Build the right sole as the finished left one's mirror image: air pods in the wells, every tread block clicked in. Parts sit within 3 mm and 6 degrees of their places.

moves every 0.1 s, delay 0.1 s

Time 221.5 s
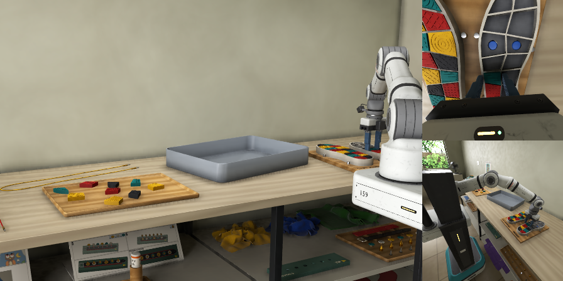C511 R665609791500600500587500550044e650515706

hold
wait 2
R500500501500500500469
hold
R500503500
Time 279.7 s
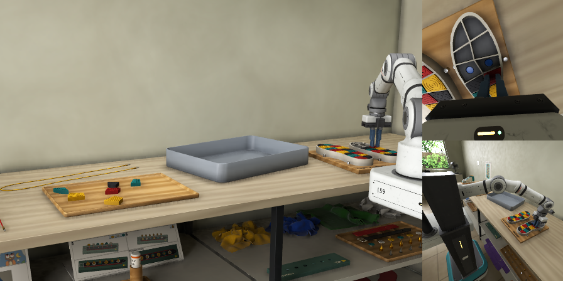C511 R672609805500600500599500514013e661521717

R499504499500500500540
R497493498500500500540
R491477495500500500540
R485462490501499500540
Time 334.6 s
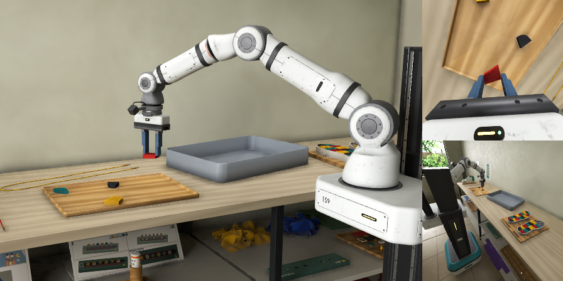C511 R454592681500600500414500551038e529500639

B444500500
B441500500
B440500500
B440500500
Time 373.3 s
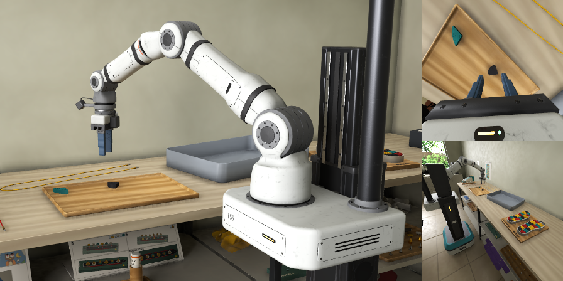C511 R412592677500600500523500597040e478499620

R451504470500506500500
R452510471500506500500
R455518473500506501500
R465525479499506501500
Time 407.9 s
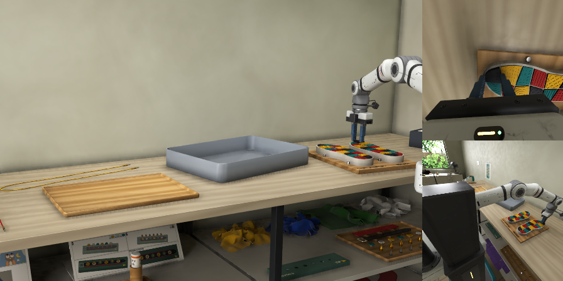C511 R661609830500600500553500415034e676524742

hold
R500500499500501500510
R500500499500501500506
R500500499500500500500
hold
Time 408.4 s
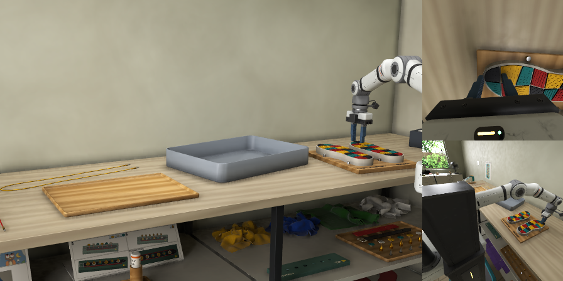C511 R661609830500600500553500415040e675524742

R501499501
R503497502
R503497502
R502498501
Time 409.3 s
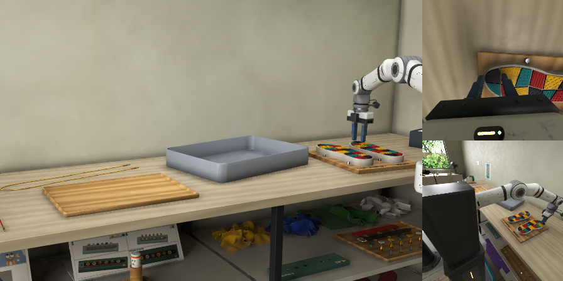C511 R662608830500600500553500415040e676524742

R500506499
R500510499
R499515500
R499516501
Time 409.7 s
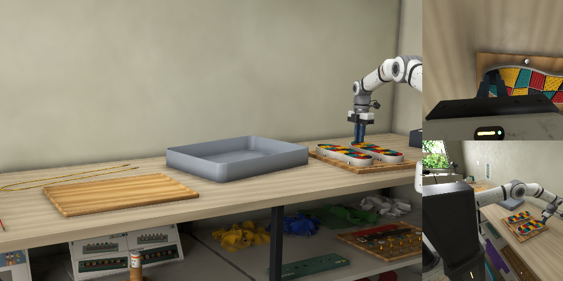C511 R662609830500600500553500415014e676524742

hold
hold
R498505500500500500540
R498493498500500500540
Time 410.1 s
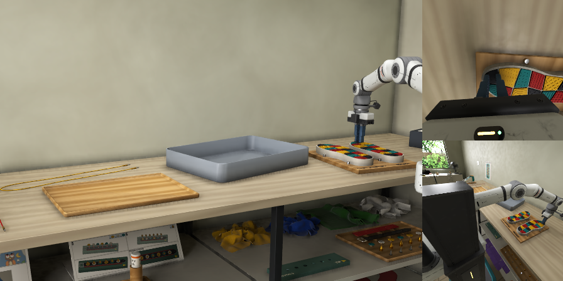C511 R662609830500600500553499415014e676525742

R499477491501497501540
R500462483501493501540
R501462472501490500540
R501472464500488500540
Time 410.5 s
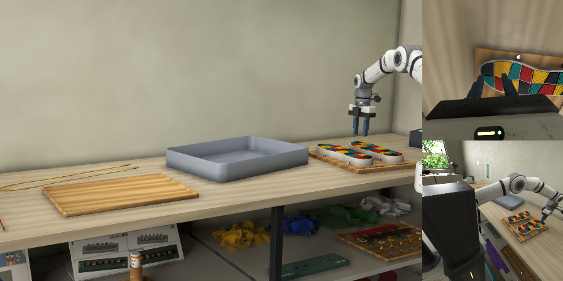C511 R662597823500600500560500420050e677508736

R501482458500487500540
R501489457499487500540
R500496471499492500540
R500499489499497500540
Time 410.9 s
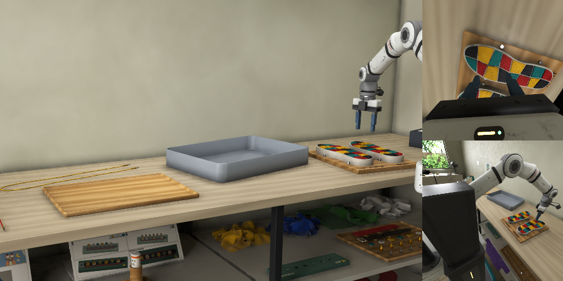C511 R662592808500600500572500430062e677493727

R500501499499500500540
R500501501500500499535
hold
R500500500500500500500
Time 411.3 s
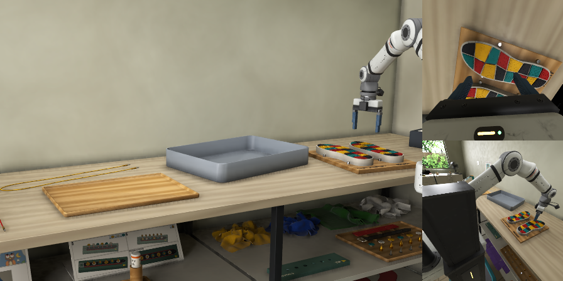C511 R662592808500600500572500431102e677491726

R500500500
hold
hold
B496500500
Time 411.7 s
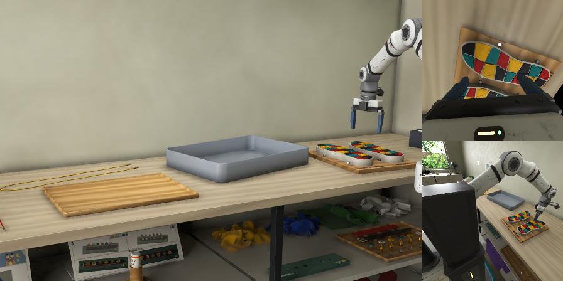C511 R662592808500600500572500431110e677491726

B488500500
B478500500
B471500500
B469500500
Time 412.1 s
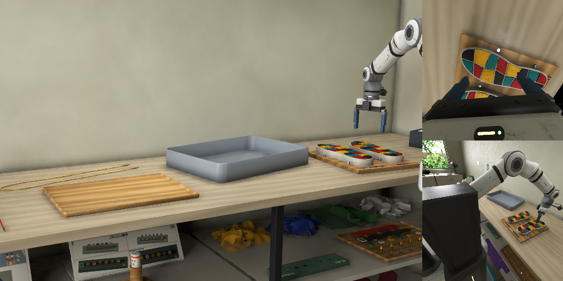C511 R668592811500600500572500431110e681491728

B474500500
B484500500
hold
hold
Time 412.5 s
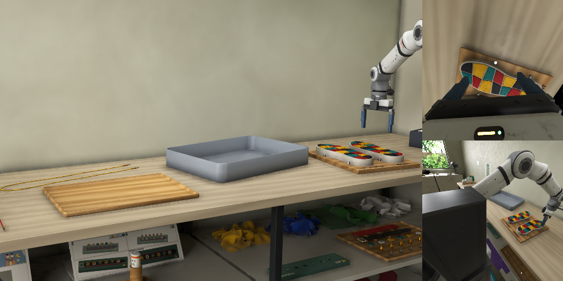C511 R676592815500600500572500431110e690491733

hold
hold
hold
hold
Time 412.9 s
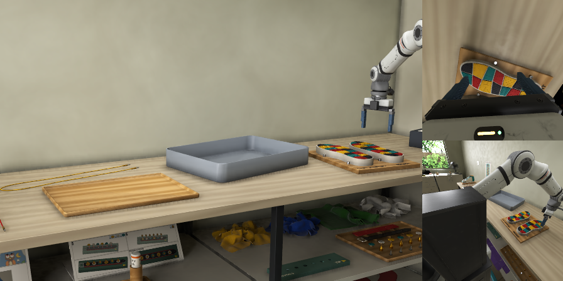C511 R676592815500600500572500431110e690491733

R500502497500499500500
R500505494500498500500
R500508490500495500500
R500510487500491500500
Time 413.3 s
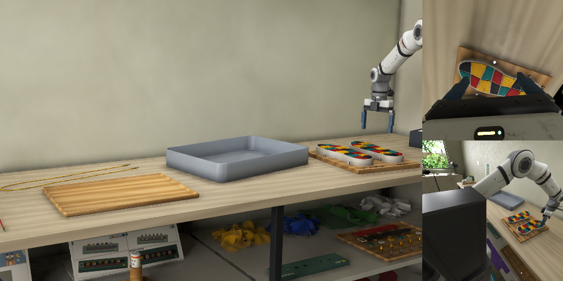C511 R675593813500600500573500432110e690491733

R500512485500486500500
R500512485500483500500
R500512486500481500500
R500512486500481500500
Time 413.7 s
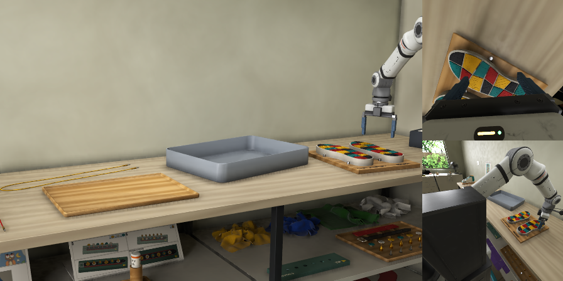C511 R675598807500600500586500449110e690489731

R500512485500481500500
R500512485500482500500
R501511485500482500500
R501510484500482499500
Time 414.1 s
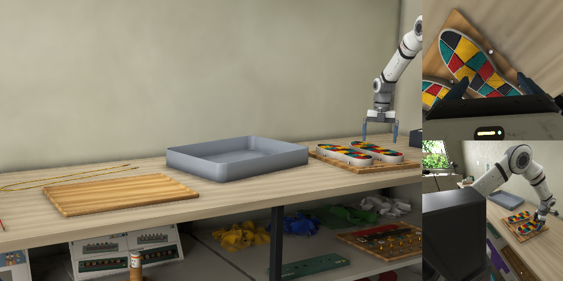C511 R675603801500600500596500473110e690487730

R500506483500481499500
R500502482500481500500
R500500482500482500500
R500500482500482500500
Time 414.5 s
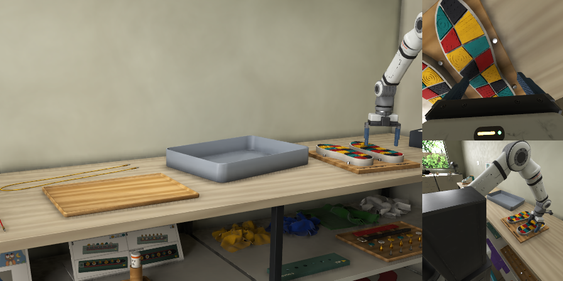C511 R676606794500600500600500500110e690484727

R500500482500481500500
R500500482500481500500
R500499484500482500500
R500500486500483500500
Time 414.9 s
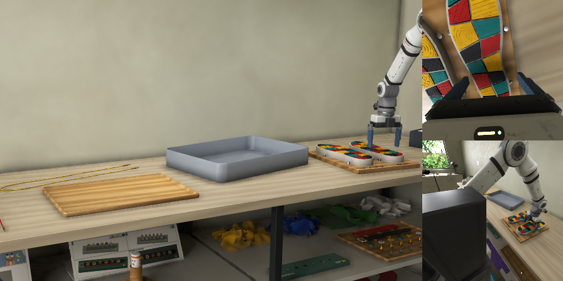C511 R675606787500600500596500527110e690480724

R500500490500486500500
R500500492500489500500
R500500496500493500500
R500500497
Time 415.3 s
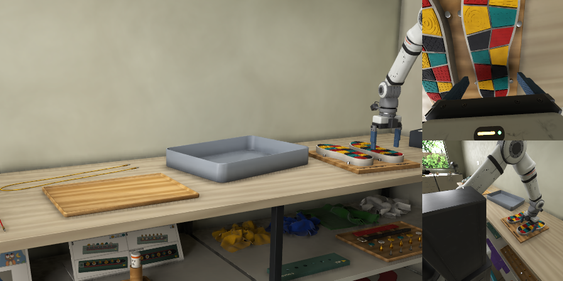C511 R675606783500600500589500545110e690478721

hold
hold
hold
R500502501
R500505500
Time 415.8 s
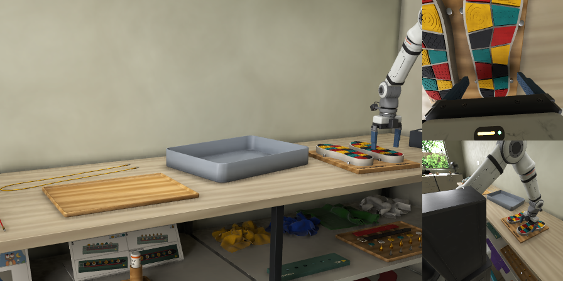C511 R675606783500600500589500545110e690478721

R500510500500499499500
R500514500
R500516500
R500516500
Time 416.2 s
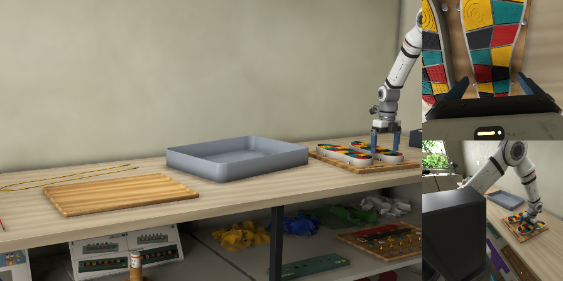C511 R675610783501600500589499546110e689480723

R501512500
R500507500
hold
hold
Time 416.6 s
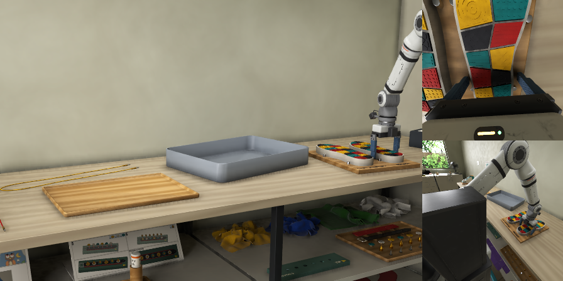C511 R675614783500600500589500546110e688483726

hold
R500500500500500500466
hold
hold
hold
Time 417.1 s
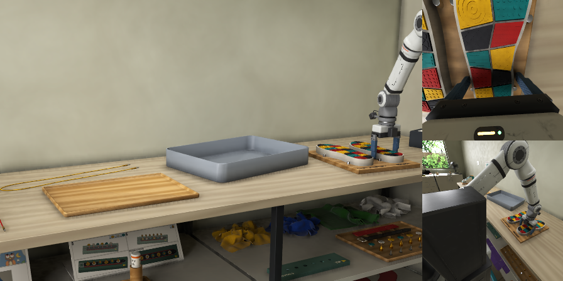C511 R675614783500600500589499546100e688483726

hold
hold
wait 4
R501500502
R503500504
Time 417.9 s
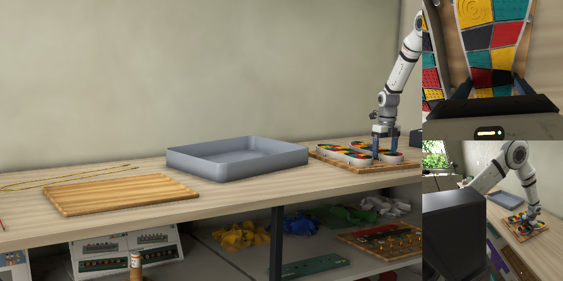C511 R675614783500600500589500546088e688483726

R505500509
R508499515
R511499521
R513499525
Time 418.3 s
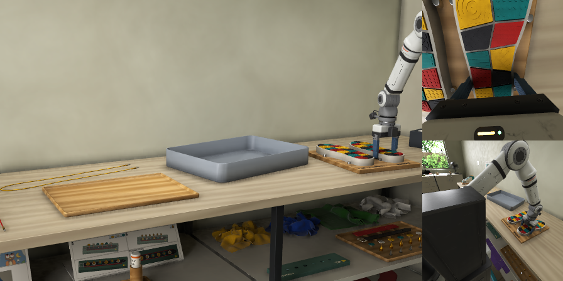C511 R676615784501600499588500547087e689484727

R515499529
R515499529501503500500
R516499531
R517499533
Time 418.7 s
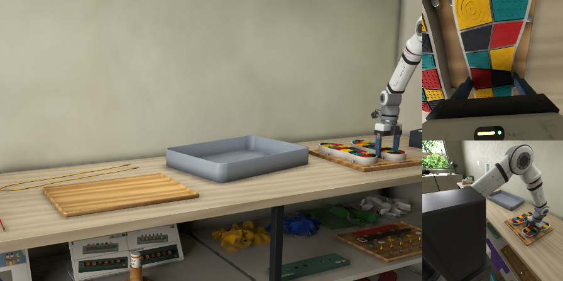C511 R681615793500600499587500549087e692488731

R518499535
R518499535
R519499536
R519499536
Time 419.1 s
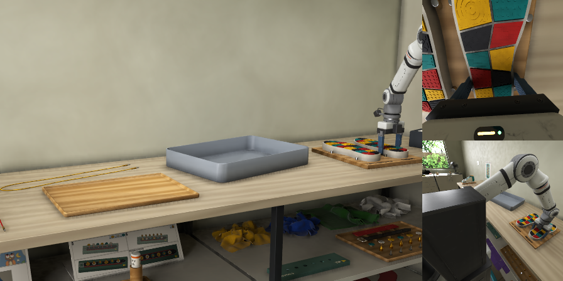C511 R689615807500600499587501549088e697497738

R519499537
R520499540
R521499540
R520499538
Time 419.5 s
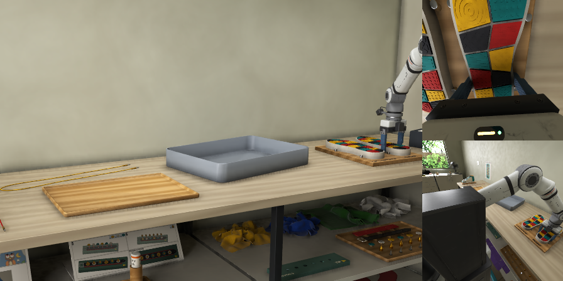C511 R694615818500600498587501550088e699504742

R519499536502504500500
R519499534
R517499529
R513499524
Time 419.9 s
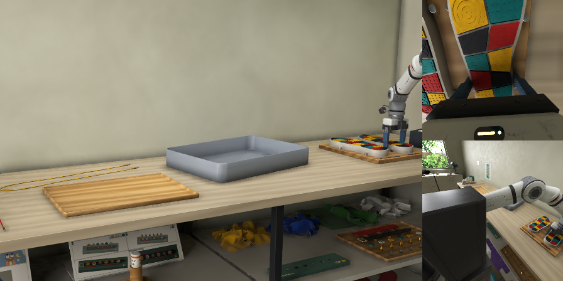C511 R701615831500600498587501549089e703515748

R510499521
R509499518
R507499513
R505499509
